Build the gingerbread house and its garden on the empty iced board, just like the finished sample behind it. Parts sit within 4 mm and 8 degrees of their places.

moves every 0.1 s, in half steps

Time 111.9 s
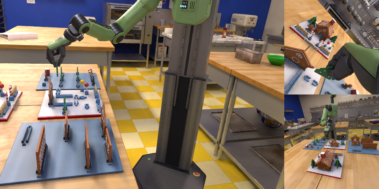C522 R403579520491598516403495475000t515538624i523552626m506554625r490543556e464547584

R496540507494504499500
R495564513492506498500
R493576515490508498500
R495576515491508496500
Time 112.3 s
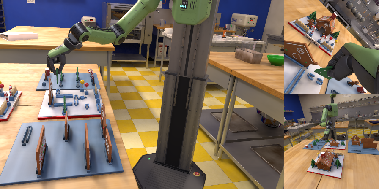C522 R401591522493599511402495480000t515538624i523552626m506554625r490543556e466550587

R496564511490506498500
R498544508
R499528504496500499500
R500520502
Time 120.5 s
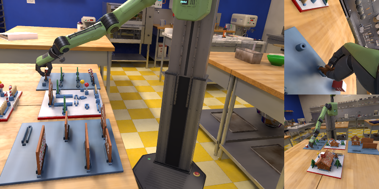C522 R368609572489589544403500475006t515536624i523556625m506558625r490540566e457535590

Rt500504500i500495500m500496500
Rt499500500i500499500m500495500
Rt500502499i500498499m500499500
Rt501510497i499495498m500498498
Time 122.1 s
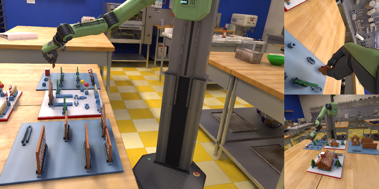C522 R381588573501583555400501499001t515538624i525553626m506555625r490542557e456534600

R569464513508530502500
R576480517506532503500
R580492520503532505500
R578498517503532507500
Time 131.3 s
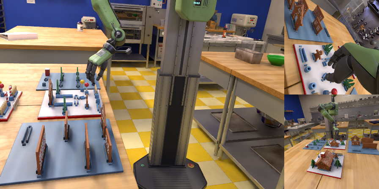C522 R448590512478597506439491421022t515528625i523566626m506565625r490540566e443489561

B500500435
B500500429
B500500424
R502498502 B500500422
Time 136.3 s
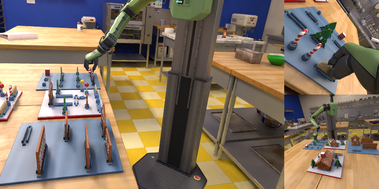C522 R426609608493598521403499475001t514540624i524555626m506555625r490540561e478519660

R501466496501506504500
R498466491503516507500
R492470488504524509500r500501498
R489472484506530509500
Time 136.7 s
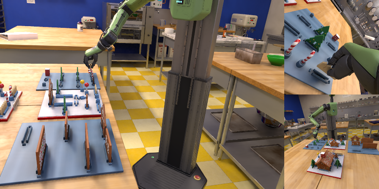C522 R425602606490597524401494485001t514540624i524555626m506555625r490541558e475517659

R487470481506532509500
R487470483505534507500r500501499
R487470483505534507500
R485470483503534505500
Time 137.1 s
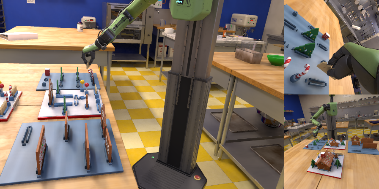C522 R423596603492595529401488510001t514540624i524555626m506555625r490542557e477529653

R483470484503534505500r500501499
R483468484504536503500
R483468484502536500500
R485470485502534500500
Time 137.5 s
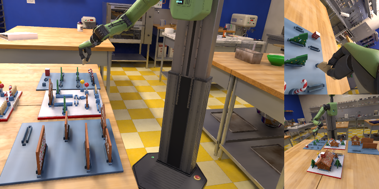C522 R420590599498595532407486535000t514540624i524555626m506555625r490543556e476537642

R484472487502530500500
R487476491502522500500
R493484495500516498500
R496492499
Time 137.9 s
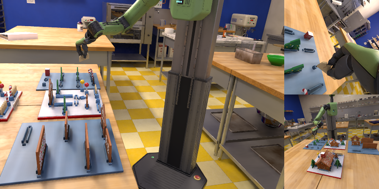C522 R417585597505594533415486551000t514540624i524555626m506555625r490543556e473540634

R498496500500502500500
hold
hold
B500500502
B500500510
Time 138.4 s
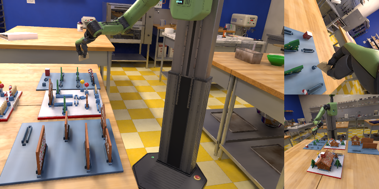C522 R417584597505594533416486552000t514540624i524555626m506555625r490543556e472540633

B500500521
B500500533
B500500543
R501500496 B500500553
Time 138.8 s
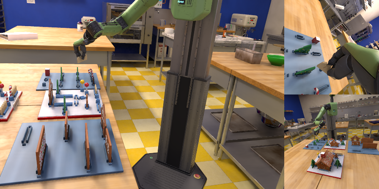C522 R417584584502594533411486544000t514540624i524555626m506555625r490543556e469540624

B500500561
B500500567
B500500572
B500500577
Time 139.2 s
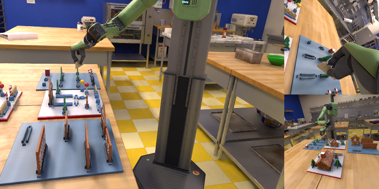C522 R421585554496594533404486526000t514540624i524555626m506555625r490543556e464540604

B500500579
R502498498 B500500580
B500500579
B500500577
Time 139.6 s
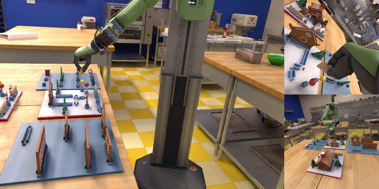C522 R434584520488594531401486503000t514540624i524555626m506555625r490543556e464540579

R500500500 B500500573
B500500567
B500500559
B500500552
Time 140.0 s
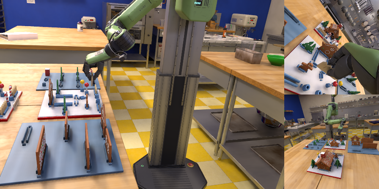C522 R451584494482594528403486482000t514540624i524555626m506555625r490543556e468540558

R500500502 B500500543
B500500532
B500500521
R500500502 B500500510
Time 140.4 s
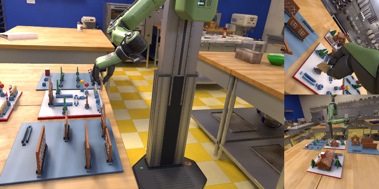C522 R461584483479594526405486472000t514540624i524555626m506555625r490543556e472540548

hold
R500500502
hold
hold
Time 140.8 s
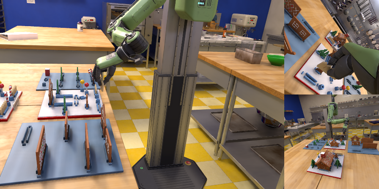C522 R462585483479594526405486472000t514540624i524555626m506555625r490543556e472540548

R498518502498502498500
R495540505497502495500
R490564510493504493500
R487578512491504492500
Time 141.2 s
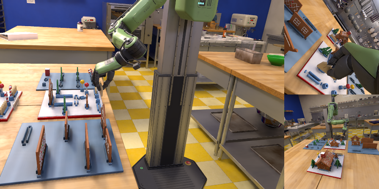C522 R461593483482595524404488474000t514540624i524555626m506555625r490543556e473542550

R489578512491504492500
R492566511493504493500
R495546505495502495500
R498530502497500495500
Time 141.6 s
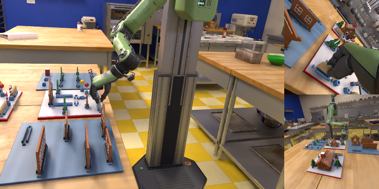C522 R459607485488597519403492477000t514540624i524555626m506555625r490543556e476544554

R500522500
R500518500498500498500
R500510500
hold
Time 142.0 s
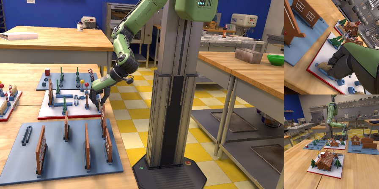C522 R459610485489598518403494477000t514540624i524555626m506555625r490543556e477545554

hold
hold
Rt502510497i499495499m500495498
Rt501500500i500500501m500499500
Rt500498500i500501500m500501500
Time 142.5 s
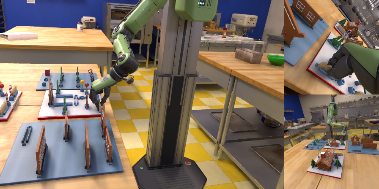C522 R459610485490598518403494477003t514538625i524556627m506556625r490543556e477545554

Rt500497500i500502499m500503500
Rt500497500i500504499m500504500
Rt500492500i500509500m500508500r500499502
Rt501492500i500508500r500498506
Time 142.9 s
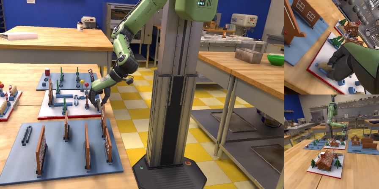C522 R459611485490598518403494477015t514532625i524562626m506562625r490542557e477545554

Rr500497507
Rr500498506
Rr500500504
R500490500r500500503
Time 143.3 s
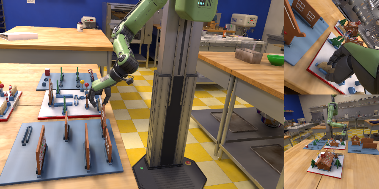C522 R459611485490598518403494477022t515528625i524565625m506565625r490540564e477545554

R502474500501500504500
R501462504501500506500
R500458512498500508500
R496462532496496509500
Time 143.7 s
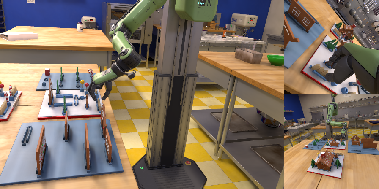C522 R458603487484597518403489477022t515528625i524565625m506565625r490540566e474543555

R490470559494492511500
R488480581494488511500
R488488591495484507500
R488494593499480504500
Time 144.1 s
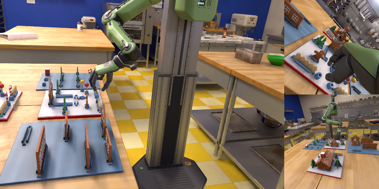C522 R455598504476596511407481467022t515528625i524565625m506565625r490540566e462530567

R487496589502478500500
R488498581504478499500
R487500575507480495500
R490500559507484495500
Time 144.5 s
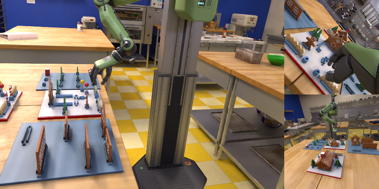C522 R452598521476596510414483452022t515528625i524565625m506565625r490540566e450508570

R494500542507490495500
R499502524505494497500
R500502512
hold
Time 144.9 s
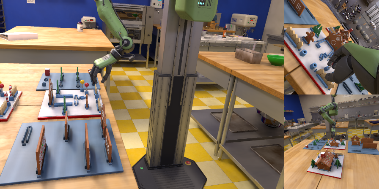C522 R452598525477597511415486448022t515528625i524565625m506565625r490540566e448499565

hold
hold
B500500496
B500500484
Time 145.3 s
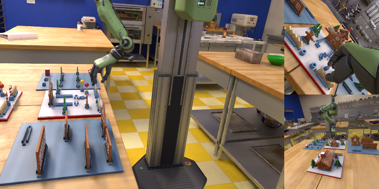C522 R452598526477597512415486449022t515528625i524565625m506565625r490540566e448499566

B500500466
R499500504 B500500449
B500500439
R499500504 B500500435
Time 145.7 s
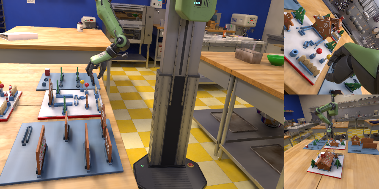C522 R443598545479597515408486463022t515528625i524565625m506565625r490540566e446499582

B500500437
B500500443
B500500455
B500500472
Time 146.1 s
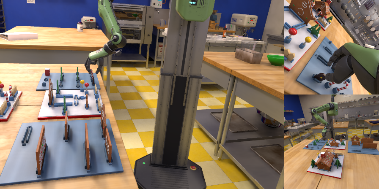C522 R438598566482597518403486478022t515528625i524565625m506565625r490540566e446499603

R500500498 B500500489
R501500496
hold
hold
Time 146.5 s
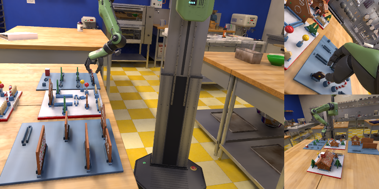C522 R437598566482597518403486479022t515528625i524565625m506565625r490540566e446499605

hold
hold
R500508500501496496500
R498520500502494492500
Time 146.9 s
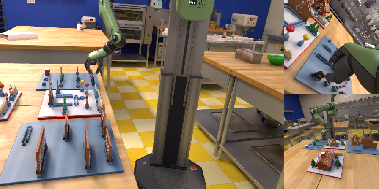C522 R437599566484597518403488477022t515528625i524565625m506565625r490540566e446499605

R498532500498492487500
R498538502495494483500
R498536502493498484500
R498530502492502488500
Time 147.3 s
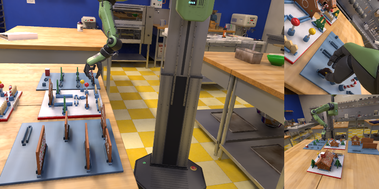C522 R437607566494599515403498474022t515528625i524565625m506565625r490540566e448501608

R500522500495502493500
R500514498
R500506498
hold
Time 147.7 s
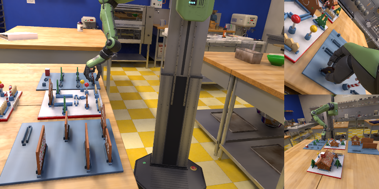C522 R437610566496599513403499475022t515528625i524565625m506565625r490540566e451505611

hold
Rt500506500i500495500m500495500
hold
Rt500506500i500494500m500495500
Rt500505500i500494500m500495500
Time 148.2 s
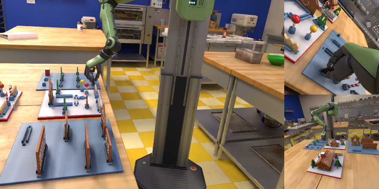C522 R437610566496599513403499475010t515534625i524560626m506560625r490540566e450505611

Rt500505500i500494500m500495500
Rt500505500i500494500m500495500
Rt500506500i500494500m500495500
Rt500503499i499498499m500499500
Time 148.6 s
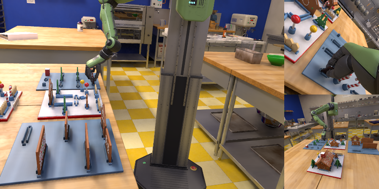C522 R437609566496599513403499475003t515537626i525554627m506555626r490540566e450504611

Rt501510496i498495498m500497498r500500499
Rt502518493i498492496m499494496r500500497
Rt503522491i498490496m499491495
Rt502520492r500500497
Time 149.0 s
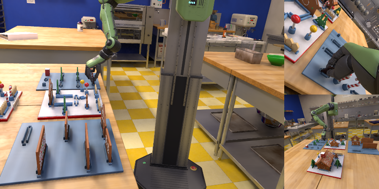C522 R437610566496599513403499475001t515539624i524554626m506555625r490540563e450505611

R500496500t502520492i497489496r500500497
R500490500m500490495
R502482498502500502500r500500497
R505472497504500509500
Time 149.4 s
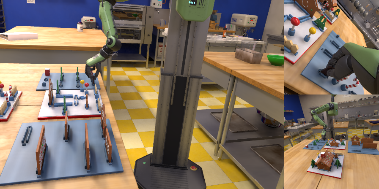C522 R437607566494599514403498475001t515539624i523554626m507555625r490540559e449502609

R506468491500504510500t503520492r500501497
R504468480492512509500
R504472470487520512500
R504474460489526516500r500501499
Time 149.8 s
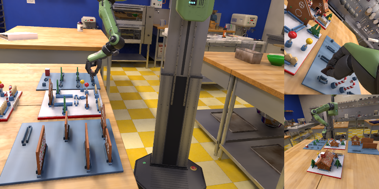C522 R438600561487599509402488486001t515539624i523554626m507555625r490541557e447501607

R505476454491530517500
R504476450493532515500
R502476447494534511500r500501499
R501476445494534509500
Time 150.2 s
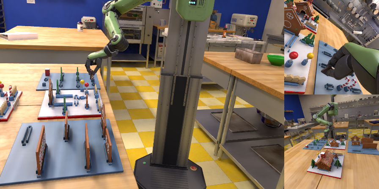C522 R438595550479597509403478511001t515539624i523554626m507555625r490542556e456520609

R499474445493534507500
R497474444493536505500
R497474442491534504500
R498472436485528501500
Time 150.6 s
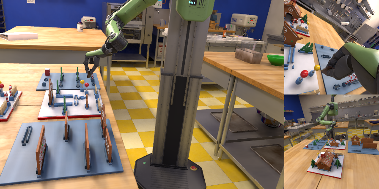C522 R438590538478597508410477536001t515539624i523554626m507555625r490543556e462535599

R496476428480524500500
R493484419478520498500
R491500423483518493500
R491522433492520488500
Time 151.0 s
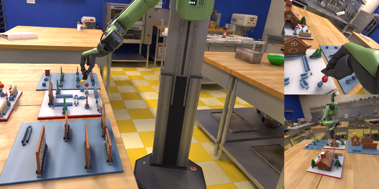C522 R436588521482598498416486553001t515539624i523554626m507555625r490543556e466542584

R490538447501522484500
R490548457508524481500
R490548467512524480500
R491542474514524480500
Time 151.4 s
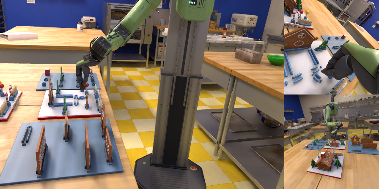C522 R435598513497600507426493567001t515539624i523554626m507555625r490543556e473548566

R494530480511520484500
R496518487508516489500
R497510495505510495500
hold
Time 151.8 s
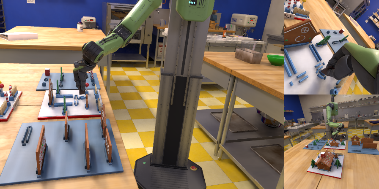C522 R434602510506599512433495574001t515539624i523554626m507555625r490543556e475546555

hold
hold
R500502500500504500500
R500506500500510500500
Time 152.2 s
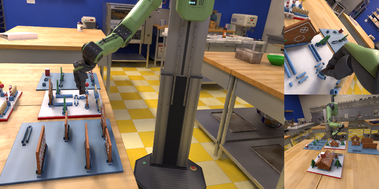C522 R434603510506599512434495575001t515539624i523554626m507555625r490543556e475546554

R500512498500512500500
R500514498500510500500
R500516500500506500500
R500516502
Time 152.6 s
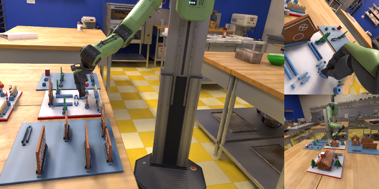C522 R434606510507599512439495579001t515539624i523554626m507555625r490543556e476546551

R500516502498502500500
R500516500
R500510500
hold
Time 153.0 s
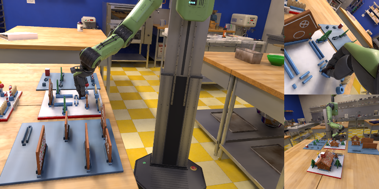C522 R434608510507599511440496580001t515539624i523554626m507555625r490543556e477546551

hold
Rt502510497i499495498m499495498
Rt499500500i500499500m500499500
Rt500499500i500502500m500502500
